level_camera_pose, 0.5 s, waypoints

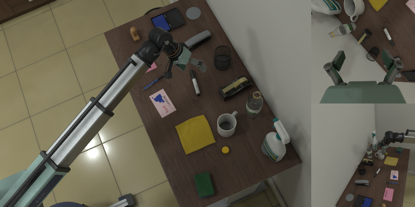R -24 1390 705, 50 86 -14, -78 51 37, 96. Camera 1668, -12 92 37, 99 13 0
R494848426550586486422551537096

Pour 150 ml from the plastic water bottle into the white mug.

R505853422561578482421561495096
